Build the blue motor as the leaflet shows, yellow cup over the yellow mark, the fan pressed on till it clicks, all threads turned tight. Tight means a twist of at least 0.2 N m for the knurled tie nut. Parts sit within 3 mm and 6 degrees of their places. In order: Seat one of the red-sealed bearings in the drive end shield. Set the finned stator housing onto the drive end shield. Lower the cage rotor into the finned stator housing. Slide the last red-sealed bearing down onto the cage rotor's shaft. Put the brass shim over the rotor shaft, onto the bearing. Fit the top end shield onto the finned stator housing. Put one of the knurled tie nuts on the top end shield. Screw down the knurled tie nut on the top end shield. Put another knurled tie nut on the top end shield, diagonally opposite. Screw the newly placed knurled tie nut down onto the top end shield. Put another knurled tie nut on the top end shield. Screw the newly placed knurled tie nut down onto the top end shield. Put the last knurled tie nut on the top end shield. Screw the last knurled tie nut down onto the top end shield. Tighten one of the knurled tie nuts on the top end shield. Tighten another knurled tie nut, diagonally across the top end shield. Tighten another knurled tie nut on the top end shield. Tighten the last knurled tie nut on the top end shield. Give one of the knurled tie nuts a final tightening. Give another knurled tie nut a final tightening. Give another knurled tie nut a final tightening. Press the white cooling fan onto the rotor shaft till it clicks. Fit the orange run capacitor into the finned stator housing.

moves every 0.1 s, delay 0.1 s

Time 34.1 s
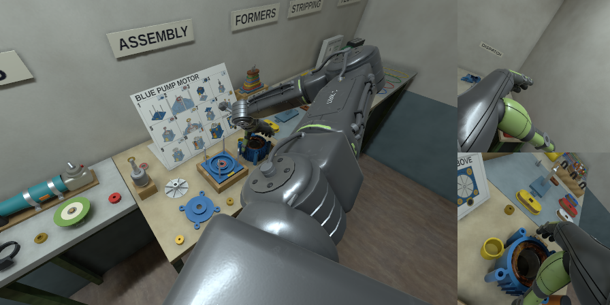C545 R523634399499600500567500574096t515480619i521614620m504614621r487615617l472612597e561543348 L372504197424516563565529570096t515512623i521394624m504394625r487393622l472396602e444524114 E435545

hold
hold
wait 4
Rt500506503i500494503m500495503r500494503l500496503
hold
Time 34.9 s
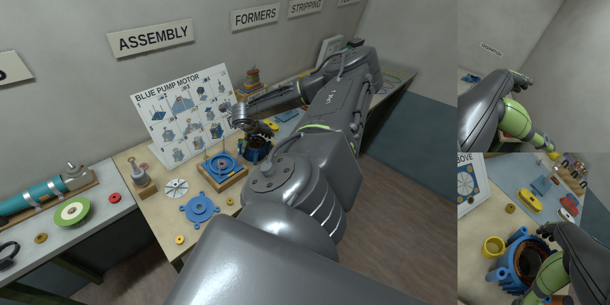C545 R523635399499600501567500574096t515480619i521614620m504614621r487615617l472612597e561543348 L372504197424516563565529570096t515512623i521394624m504394625r487393622l472396602e444524114 E435545

Ri500494503m500495503r500495503l500496503
Rt500504502i500496502m500495502r500496502l500495503
Ri500496502m500495502r500496502l500494504
Rm500495501r500495501
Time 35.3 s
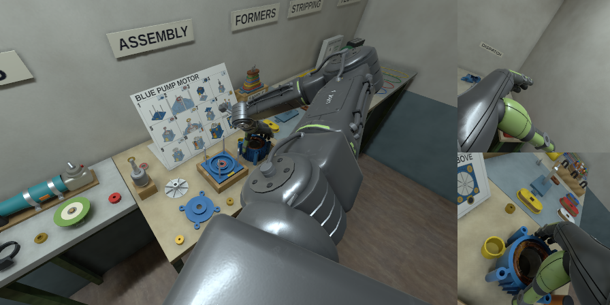C545 R523635399499600501567500574096t515486622i521607623m504608624r487608621l472606601e561543348 L372504197424516563565529570096t515512623i521394624m504394625r487393622l472396602e444524114 E435545

Rt500498499i500501500m500496501r500496500
Rm500495500r500495500l500498501
R499499499t500511503i500494502m500497501l500497501
Rt500537505i499481505m500490501l500498501
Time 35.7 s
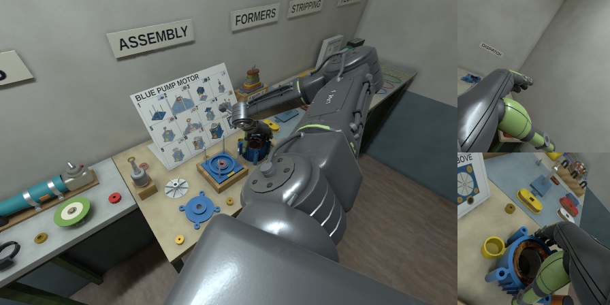C545 R523635399499600501567500574096t515485622i521608623m504604625r487603621l472602604e561543348 L372504197424516563565529570096t515512623i521394624m504394625r487393622l472396602e444524114 E435545

Rt502560499i499469505m500484501
Rt501564494i499464504m500480500r500499500
Rt501564493i499459503m500475498r501489501l500498501
Rt502564491m500479499r501489502l500496502
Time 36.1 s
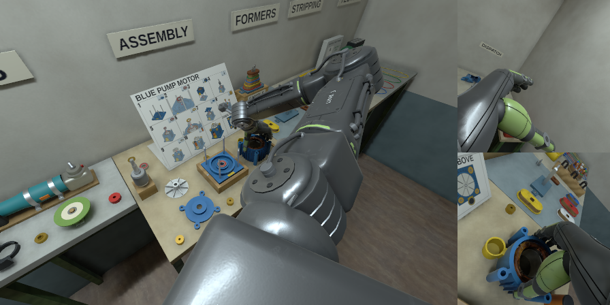C545 R523634399499600501567500574092t517496625i521606624m504601626r487602621l472600604e561543349 L372504197424516563565529570096t515512623i521394624m504394625r487393622l472396602e444524114 E435545

hold
Rt502566491i499461503m500481499r501491501
hold
R500499500
R500495500
R499487500e506499496
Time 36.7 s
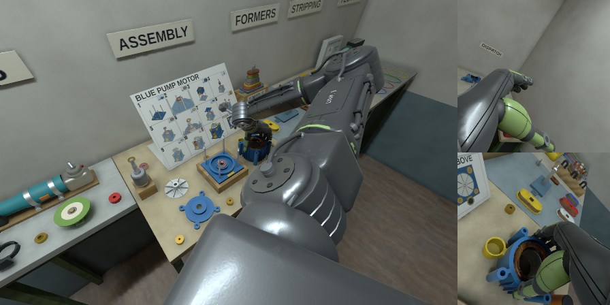C545 R523634399498600501567500574092t517495625i522604625m504599626r486600622l472596606e561543348 L372504197424516563565529570096t515512623i521394624m504394625r487393622l472396602e444524114 E435545

R499476501
R500463501t500565489i496466501m502478498r503489501l500499500
R500446499501500500500
R499439497
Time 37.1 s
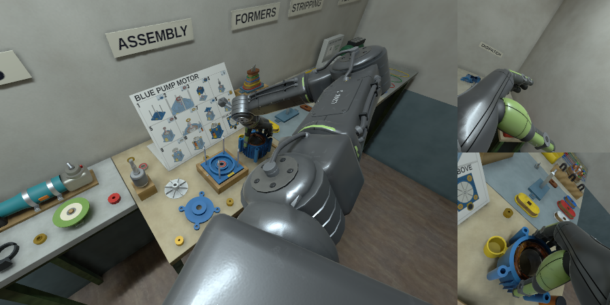C545 R523628399499600500567501574088t518497625i524600626m502601626r486601621l472596607e564541345 L372504197424517563565530570096t515512623i521394624m504394625r487393622l472396602e444524112 E435545

R499440498501499500500
R498447498500496500500
R496454497500490500500i496467501m504477498
R494465495500483500500e513496486
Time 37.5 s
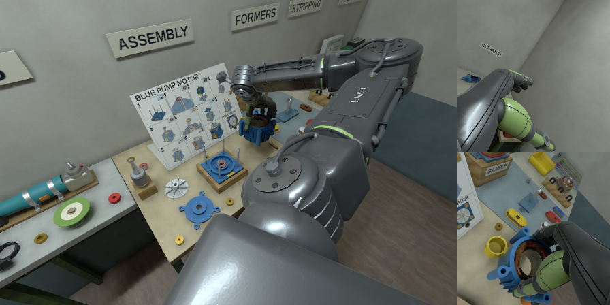C545 R523605399498600501565500576088t518497625i523600626m501600626r488601621l472595606e570537340 L372504197424516563565529570096t515512623i521394624m504394625r487393622l472396602e444525113 E435545

R491476492500476500500
R488484489501470500500t499565489m505477498
R487490487501465500500
R487492487500463500500
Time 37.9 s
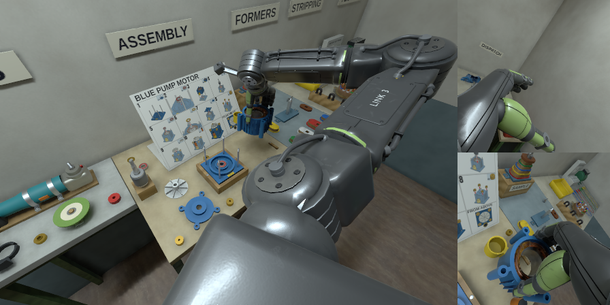C545 R518596395498600501529499596088t518497625i522600626m501600626r488601621l472595606e578533330 L372504197424517563565530570096t515512623i521394624m504394625r487393622l472396602e444524113 E435545

R487493488500463500500
R486493488500463500500
R485493488500463500500
R485492488500463500500t499565489m506477498r499488502
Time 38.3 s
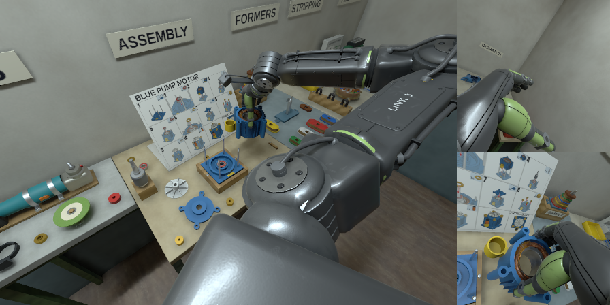C545 R514596391498600501480499598088t517497625i523600626m502600626r489601621l472595606e582532324 L372504197424516563565530570096t515512623i521394624m504394625r487393622l472396602e444524113 E435545

R486492488501464500500e504505495
R486492488501464500500e504513499
R486492488500463500500
R485492488500462500500
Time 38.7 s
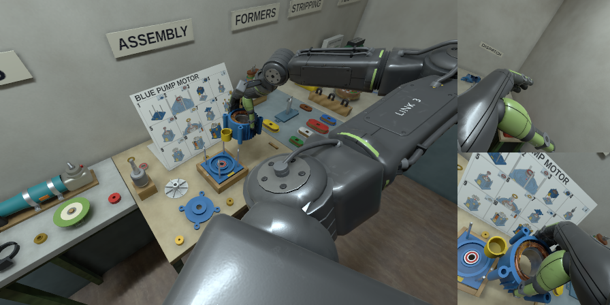C545 R508595386498600501432498573088t517497625i523600626m502601626r488601622l472595606e584534322 L372504197424517563565529570096t515512623i521394624m504394625r487393622l472396602e444524113 E435545

R485492488500462501500
R485493487500463500500
R486493487501463500500
R485492487501463500500
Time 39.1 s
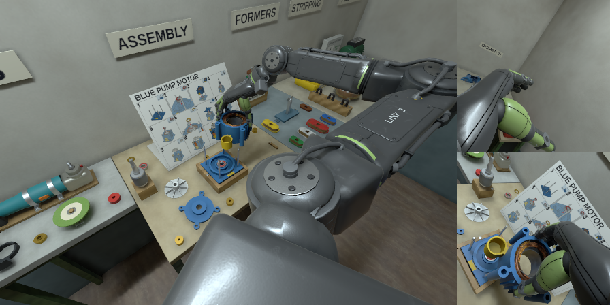C545 R502594382498600500403498526088t517497625i523600626m502601626r488601622l472595606e582542327 L372503197424517563565530570096t515512623i521394624m504394625r487393622l472396602e444524113 E435545

R485492487500463500500
R486494487500463500500i495468501m507476498r499489502
R487496488500465500500
R489498489500470500500
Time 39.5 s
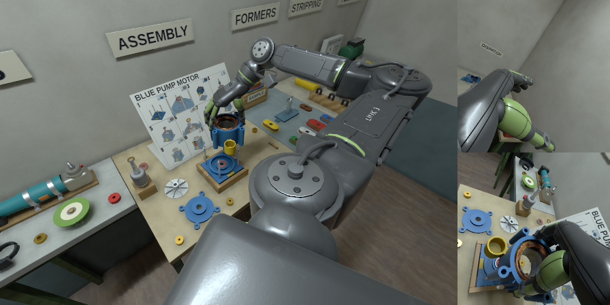C545 R496594377498600500404498471088t517497625i523600626m502601626r488601622l472595606e575547337 L372503197424517563565530570096t515512623i521394624m504394625r487393622l472396602e444524113 E435545

R491500491500476500500
R494501493500484500500
R497501495500491500500
R499500497
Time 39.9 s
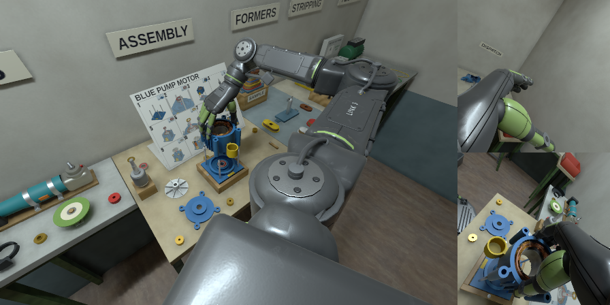C545 R492597373498600499422498437088t516497625i523600626m502601626r488602622l472595606e567549345 L372504197424517563565529570096t515512623i521394624m504394625r487393622l472396602e444524113 E435545

R500497497501499500500
hold
hold
hold
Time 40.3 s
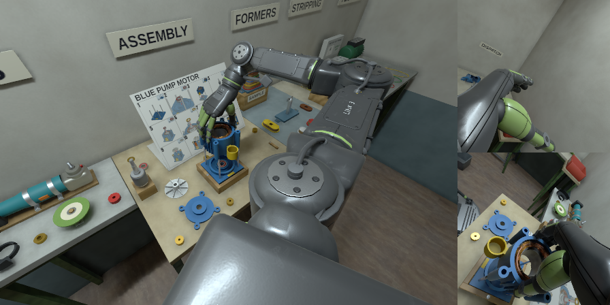C545 R492598373499600500424499435088t516497625i523600626m502601626r488602622l472595606e566549345 L372503197424517563565530570096t515512623i521394624m504394625r487393622l472396602e444524113 E435545

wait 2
Rt500564490i494468501m507476498r498489502
R501493497
hold
R500493498
hold
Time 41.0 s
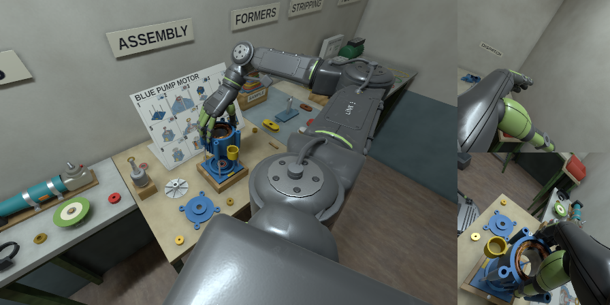C545 R492598373499600500424499436088t516497625i523600626m502600626r486602622l472595606e567549345 L372503197424517563565530570096t515512623i521394624m504394625r487393622l472396602e444524113 E435545

hold
R501494498500499501500
R502494497500498501500
R503496496500498500500
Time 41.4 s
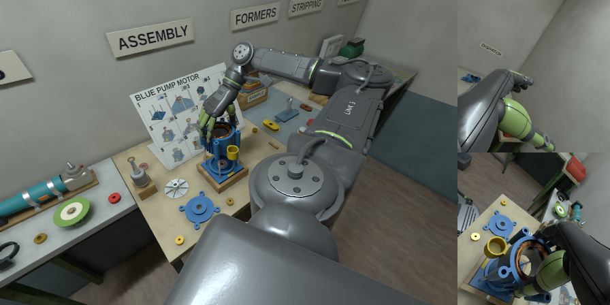C545 R492598373498600500424498435088t516497625i523600626m502601626r485602622l472595606e567549345 L372503197424517563565529570096t515512623i521394624m504394625r487393622l472396602e444524113 E435545

R502498496
R502501497500499500500
R501501498
R500500499t499564490i493468501r503490501
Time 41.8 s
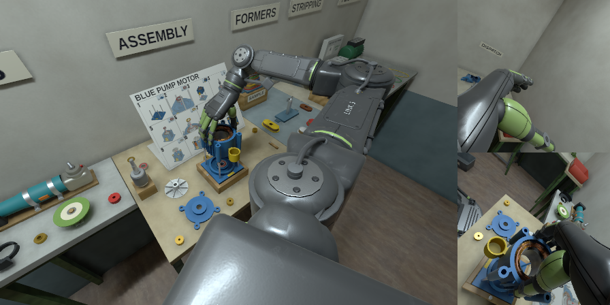C545 R493600372498600499426498433088t516497625i523600626m502601626r485601622l472595606e567549344 L372503197424517563565530570096t515512623i521394624m504394625r487393622l472396602e444524113 E435545

R499497499
R500495498
hold
hold
R500494498
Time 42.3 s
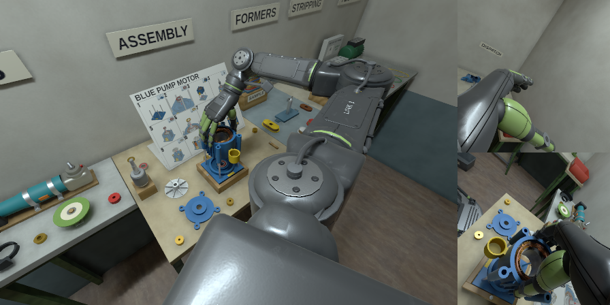C545 R493602372498600499426498433088t516497625i523599626m502601626r486602622l472595606e567549345 L372503197424517563565530570096t515512623i521394624m504394625r487393622l472396602e444524113 E435545

hold
R500498498
R500503498
R500510498
R500514499e498503502
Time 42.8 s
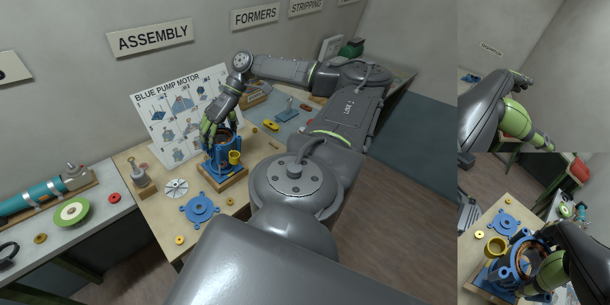C545 R493604372498600499426498433088t516497625i523599626m502601626r486602622l472595606e566549345 L372503197424517563565529570096t515512623i521394624m504394625r487393622l472396602e444524113 E435545

R500518499e498504502
R500517499t500564490r502488502
R500514498
R500510498t503565489i498465501m502478498r501492501
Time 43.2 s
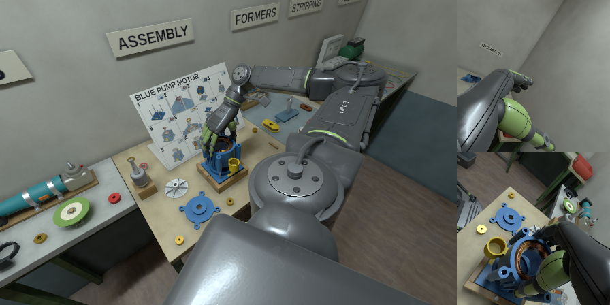C545 R493614372498600499425498433088t516497625i523599626m502601626r486602622l472595606e565550346 L372503197424517563565530570096t515512623i521394624m504394625r487393622l472396602e444524113 E435545

R500506499
R500503499
R500501499
R500499498
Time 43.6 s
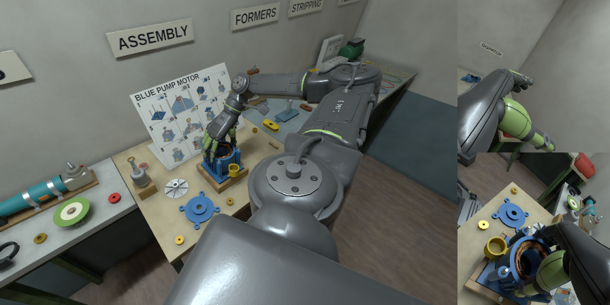C545 R493620372498600499425498433088t517497625i523599626m502601626r487602622l473596606e564550347 L372504197424517563565530570096t515512623i521394624m504394625r487393622l472396602e444524113 E435545

hold
hold
hold
R500501499t500550496i497474502m502484499r501494501l499499501
Rt500517502i499491502m501494500r500498500l500500501
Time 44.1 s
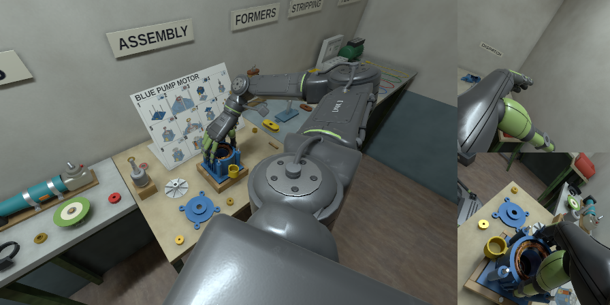C545 R493620373498600499425498433088t517497625i523599626m502600626r487602622l473596606e564550347 L372504197424517563565529570096t515512623i521394624m504394625r487393622l472396602e444524113 E435545

Rt500499500i500501500m500501500r500501500l500501500
Rt500497499i500503499m500503500r500503500l500502499
R501501500t500496499i500504499m500505500r500505500l500505498
Rt498491496i499510496m501511497r501510496l500510494
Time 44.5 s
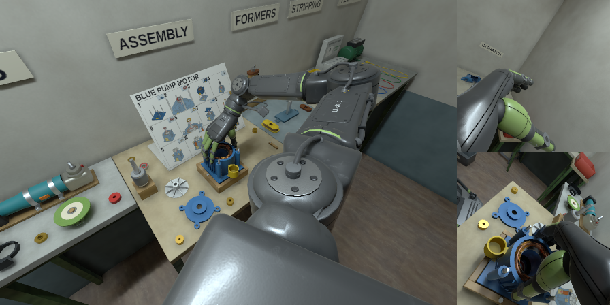C545 R493621373498600500425498433095t518492624i524602625m502602626r486605622l473598605e563550348 L372504197424516563565529570096t515512623i521394624m504394625r487393622l472396602e444524114 E435545

Rt497489495i498511495m502512496r501507497l499515490
Rt498491496i497511494m503512495r501504498l499510494
Rt499497498i496506496m504512495l499503498
Ri498500500m502502499
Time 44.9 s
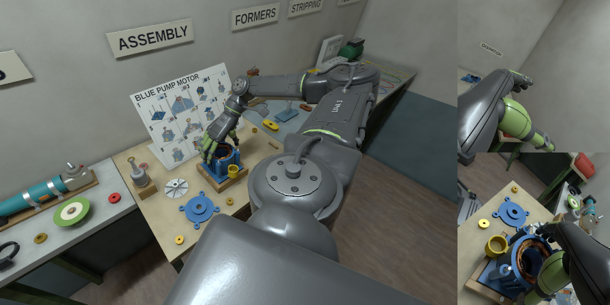C545 R493621373498600500425498433096t515482620i521614619m504615621r487612619l472611597e563550347 L372504197424516563565529570096t515512623i521394624m504394625r487393622l472396602e444524114 E435545

R500498499i500497502m500497502l499498501
R500493499m499495502
R500487500
R499485500
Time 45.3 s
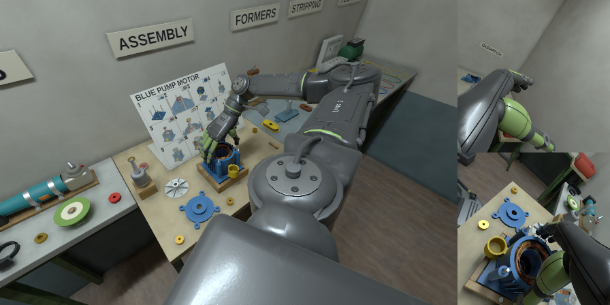C545 R493619373498600500425498433096t515483620i521612621m504612622r487612619l472609598e564550347 L372504197424516563565529570096t515512623i521394624m504394625r487393622l472396602e444524114 E435545

R499485500
R499491499l500500501
hold
hold
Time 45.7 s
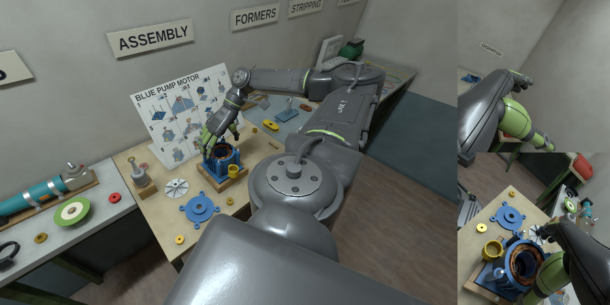C545 R493615373498600500425498433096t515483620i521611621m504612622r487612619l472610598e565550347 L372504197424516563565529570096t515512623i521394624m504394625r487393622l472396602e444524114 E435545

R500499500
hold
Rt500500501i501499501m500499501r500498500
Rt500502502i502497502m500498502r500477502l501492504
Rt500504502i502496502m501497502r501445489l503464508
Rt500505502i502495502m502496502r502433459l506435488
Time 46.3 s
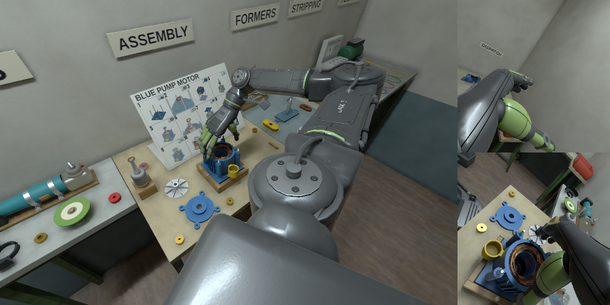C545 R493615373498600500425498433096t515483621i522611622m504611623r488606620l472608600e565550347 L372503197424516563565529570096t515512623i521394624m504394625r487393622l472396602e444524114 E435545

Rr502453450l506441463
Rt500502501m501498501r501484462l501466455
Rr501498483l502493470
Rr501500493
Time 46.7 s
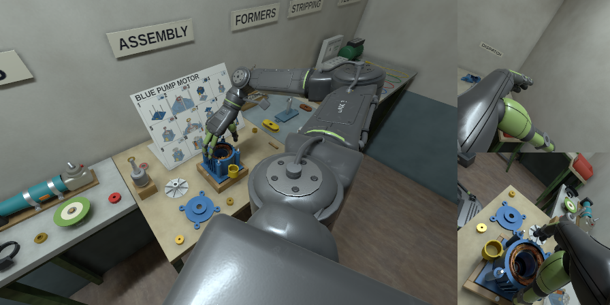C545 R493615373498600500425498433096t515488623i524606624m506607625r489540573l477538572e565550347 L372503197424516563565529570096t515512623i521394624m504394625r487393622l472396602e444524114 E435545

Rr500500498
Rr500500498l501500499
hold
Rr500500499
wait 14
R492496497504502502500t500517501i500483501m500488500
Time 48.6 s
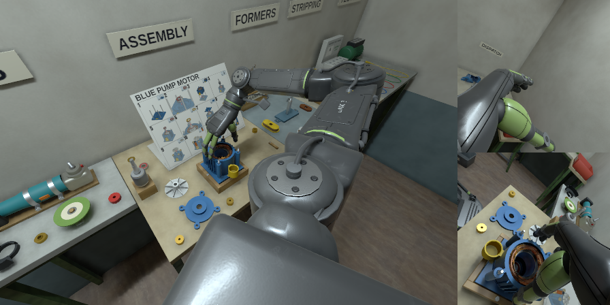C545 R493615373498600500425498433096t515488623i524606624m506607625r490540566l479539560e565550347 L372503197424516563565529570096t515512623i521394624m504394625r487393622l472396602e444524114 E435545

R483492493509504504500
R469489487515508508500t500515501i500486501m500488500
R455487482519511512500t500513500i500487500m500488500
R446486479517512515500t500515500i500487500m500488500
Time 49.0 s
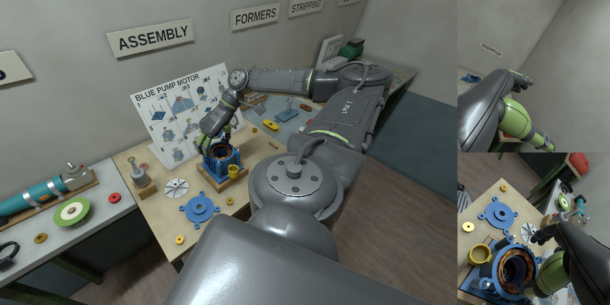C545 R485612371492599512421502439073t515504624i524589625m506595625r490540566l479539560e568549344 L372503197424516563565529570096t515512623i521394624m504394625r487393622l472396602e444524114 E435545

R441486479512513517500t500514500i500489500m500488500
R439487479503513515500t500511500i500488500m500488500
R438487480495513510500t500508500i500495500m500488500
R436487482487513502500t500501500i500495500m500489500
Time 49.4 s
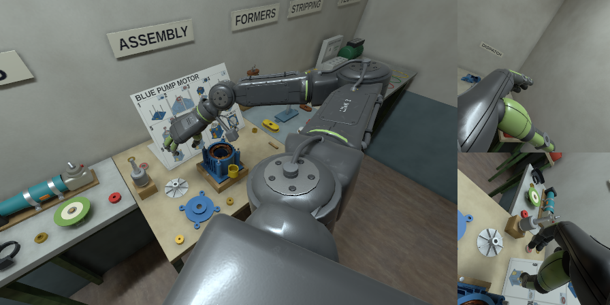C545 R461606363476592531411492455043t515519624i524575625m506580625r490540566l479539560e564548347 L372504197424516563565529570096t515512623i521394624m504394625r487393622l472396602e444524114 E435545

R437487484481513495500t500502500i500497500m500495500
R442491487480513490500t500499500i500499500m500500499e434511525
R450496488482512487500t501515497i499493499m500494498r500500498l500501498e435506518
R466501491488508490500t500502500i500499500m500498500r500501500l500500499e453504509
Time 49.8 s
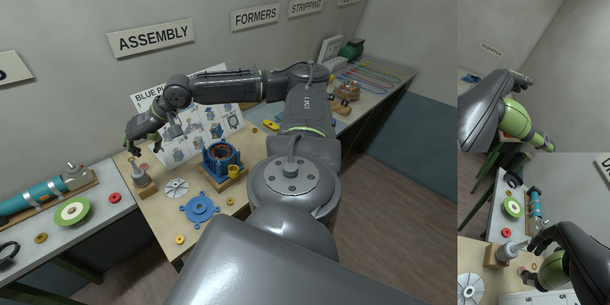C545 R432602354489599508403491477033t515523624i524570625m506571625r490540566l479539560e532555360 L372504197424517563565529570096t515512623i521394624m504394625r487393622l472396602e444524114 E435545

R484506494494504494500t501515496i499492498m500492498r500500499l500500499e474502504
R496504497498502498500t499494501i501502500m500501501r500500501l500500501
Rt499495501
hold
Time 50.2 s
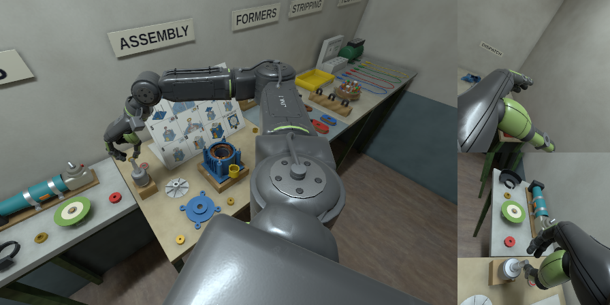C545 R426603351498600499401497484016t516533622i523564624m506565624r490540565l479539559e526554361 L373504197425517563565529570096t515512623i521394624m504394625r487393622l472396602e445524114 E435545

Ri500502501
hold
hold
R501499500
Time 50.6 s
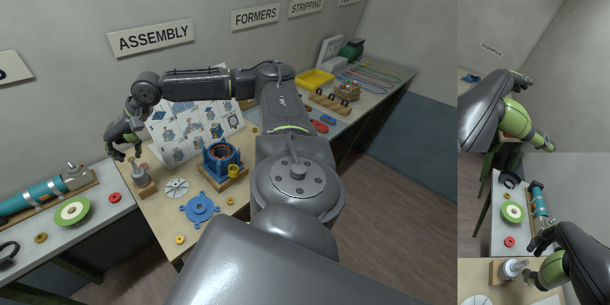C545 R425603351497600499401497484028t515525624i524569626m506569625r490540566l479539560e525554361 L372503197424517563565529570096t515512623i521394624m504394625r487393622l472396602e444524114 E435545

R501500501
hold
R501499500
hold
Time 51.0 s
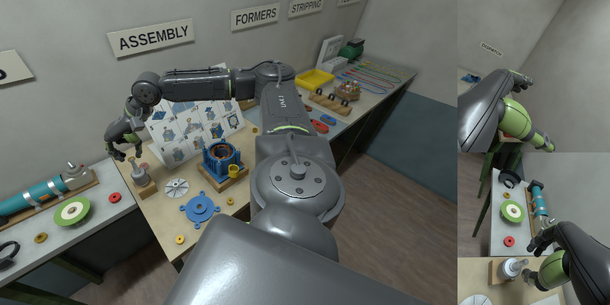C545 R425603352497600499401497483028t515525624i524569626m506569625r490540566l479539560e525554361 L372503197424517563565529570096t515512623i521394624m504394625r487393622l472396602e444524114 E435545

hold
R501502499
R501506499
R502511499
R502516499
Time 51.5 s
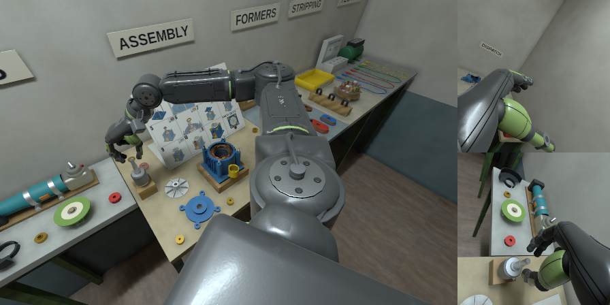C545 R425605352497600499401497484028t515525624i524569626m506569625r490540566l479539560e526555361 L372503197424517563565529570096t515512623i521394624m504394625r487393622l472396602e444524114 E435545

R502519499
R501517499
R501513499
R501508499
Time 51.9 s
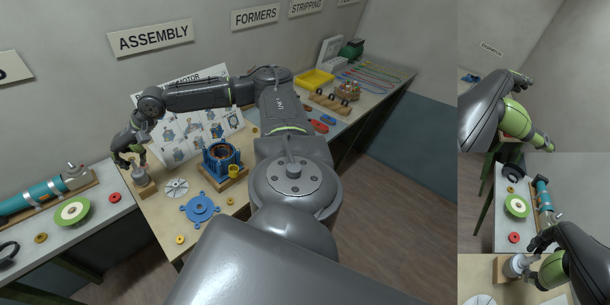C545 R426613351497600499401497484028t515525624i524569626m506569625r490540566l479539560e525557361 L372503197424517563565529570096t515512623i521394624m504394625r487393622l472396602e444524114 E435545

R501503499
hold
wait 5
Rt500505500i500494500m500495500
hold
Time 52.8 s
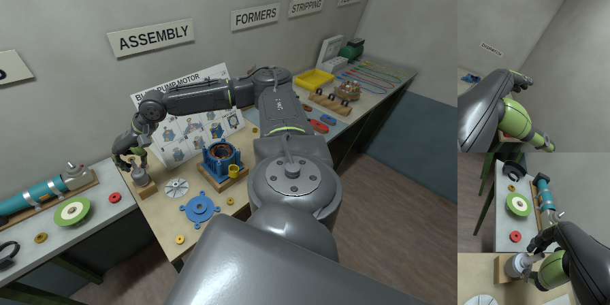C545 R426615351497600500401497484028t515525624i524569626m506569625r490540566l479539560e525557361 L372503197424517563565529570096t515512623i521394624m504394625r487393622l472396602e444524114 E435545

Rt500505500i500494500
Rt500504500i500493500m500495500
Rt500504500i500494500m500495500
Rt500504500i500493499m500495500
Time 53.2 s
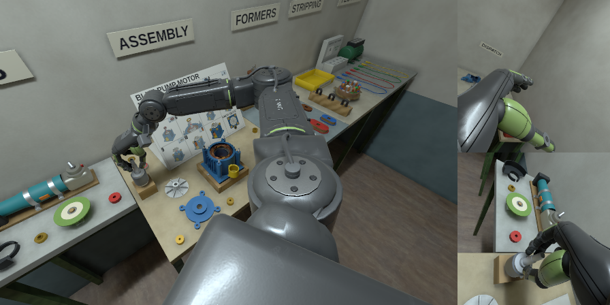C545 R426615351497600500401497484017t515531624i524562626m506563625r490540566l479539560e525557361 L372503197424517563565529570096t515512623i521394624m504394625r487393622l472396602e444524114 E435545

Rt500504500i500498499m500495500
Rt500504500m500495500
Rt501500500i499499500m501500500
Rt501507498i499494499m500497498r500500499l500500499
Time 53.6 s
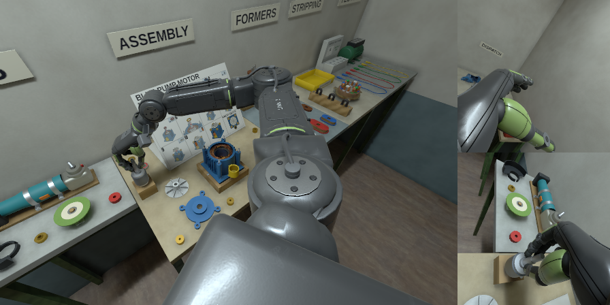C545 R426615351497600500401497484008t515535625i524558625m506558626r490540566l479539560e525557361 L372504197424517563565529570096t515512623i521394624m504394625r487393622l472396602e444524114 E435545

Rt501513495i498491497m500494496r500500497l501500497
Rt501514495i498491497
Rt501514495i498491497m499493497r500500497
Ri498491497m499493497r500500497l501500498
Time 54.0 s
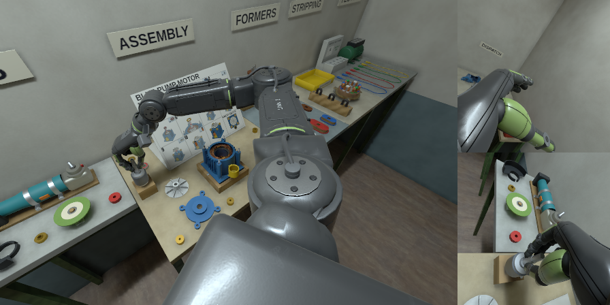C545 R426615351497600500401497484006t515536624i524557626m507557625r490540563l479539557e525557361 L372504197424517563565529570096t515512623i521394624m504394625r487393622l472396602e444524114 E435545

Rt502514495l501500498
Rm500492497r500500497l500500498
Rt502515495i498491497r500500497l500500498
R501497499l500500498
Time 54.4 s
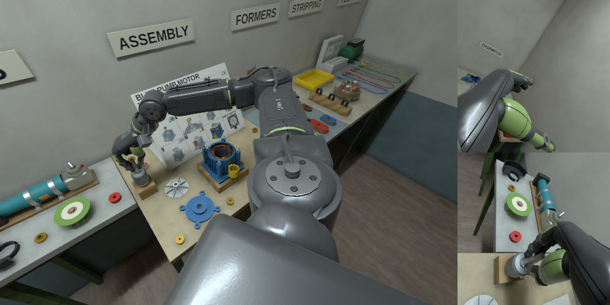C545 R426615351497600499401497484005t515536624i524556626m506557625r490540561l479539555e525557361 L372503197424517563565529570096t515512623i521394624m504394625r487393622l472396602e445524114 E435545

R501494499t502516494i498490496m500492496r500501497l500501498
R501490500l500501498
R500483500t502518493i498489495m499491495
R501477500t502520493m499490495r500501499l500501499
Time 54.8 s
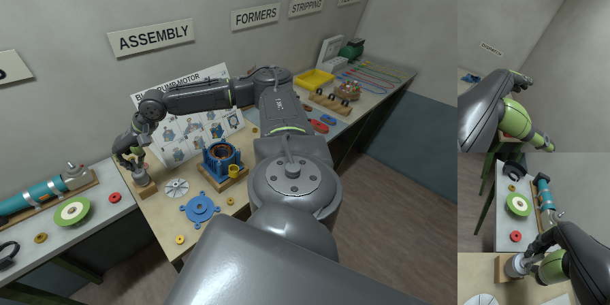C545 R426613351498600499401497484005t515536624i524556625m506557625r490541557l479540552e526557361 L372503197424517563565529570096t515512623i521394624m504394625r487393622l472396602e445524114 E435545

R503473500500501500500i497490496l500501499
R508469502500503500500r499501499
R516469505500507500500
R526472508500510500500
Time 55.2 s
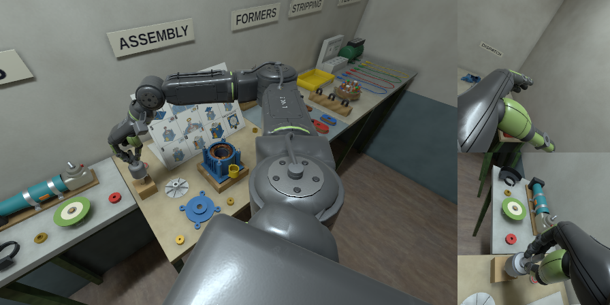C545 R428604352497600499401497485004t515537624i524555625m505557625r490541557l478541551e528555361 L373503197424517563565529570096t515512623i521394624m504394625r487393622l472396602e445524114 E435545

R536476510500514500500i497489496r500502499
R543477512500516500500
R546479513500518500500
R546479513500518500500
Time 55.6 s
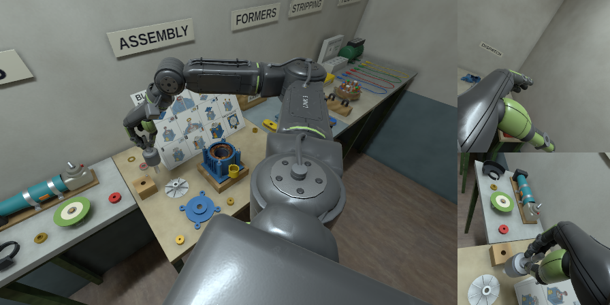C545 R445594357497600500400497508004t515537624i524556626m505557625r490543556l478541551e548552356 L373503197425517563565529570096t515512623i521394624m504394625r487393622l472396602e444524114 E435545

R546479513500518499500
R547479513500519499500
R547480513500519500500
R547479513500518500500
